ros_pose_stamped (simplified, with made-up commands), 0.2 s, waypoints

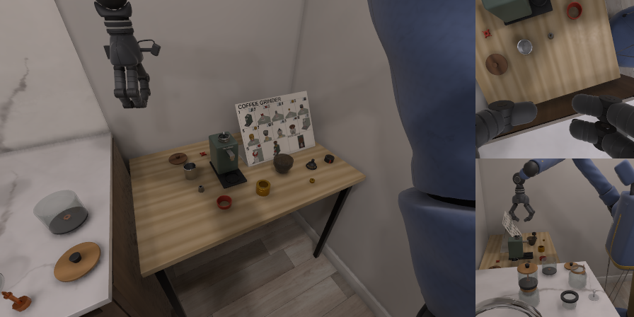R 779 72 398, -2 0 -100, -97 22 2, 36, tips 0 -31 163, 15 27 159, -15 27 159. Base. Head -17 37. Camera 139 -28 635, 76 -24 -60, -30 -96 0
pose: {position: {x: 0.7787, y: 0.0723, z: 0.3978}, orientation: {x: 0.623, y: -0.782, z: -0.006, w: 0.005}}
gripper: {position: 0.0364}
thumb: {thumb_x: 0.0000, thumb_y: -0.0314, thumb_z: 0.1626}
index: {index_x: 0.0152, index_y: 0.0275, index_z: 0.1588}
middle: {middle_x: -0.0152, middle_y: 0.0275, middle_z: 0.1588}
base: {forward: 0.0000, left: 0.0000, turn_left: 0.000}
head: {pan: -0.301, tilt: 0.645}

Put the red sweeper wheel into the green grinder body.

pose: {position: {x: 0.8278, y: 0.0423, z: 0.3729}, orientation: {x: 0.684, y: -0.729, z: -0.003, w: 0.003}}
gripper: {position: 0.0421}
thumb: {thumb_x: 0.0000, thumb_y: -0.0336, thumb_z: 0.1584}
index: {index_x: 0.0152, index_y: 0.0302, index_z: 0.1600}
middle: {middle_x: -0.0152, middle_y: 0.0302, middle_z: 0.1600}
base: {forward: -0.0001, left: 0.0002, turn_left: 0.000}
head: {pan: -0.299, tilt: 0.646}
